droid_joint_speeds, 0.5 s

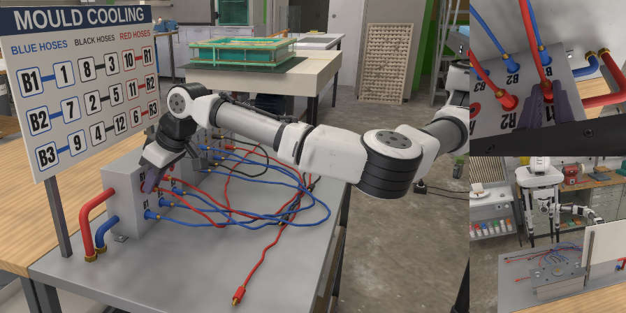R joints -67 87 78 78 -80 -73 -11, 872 292 124, 48 1 -88, -1 100 1, 14. Torso joints 583. Base. Camera 425 891 489, 35 -85 -38, -93 -38 -2

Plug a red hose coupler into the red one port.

[0.08, 0.00, -0.01, -0.11, 0.00, 0.01, 0.04, 1.00, 0.000, 0.000, 0.000, 0.000]
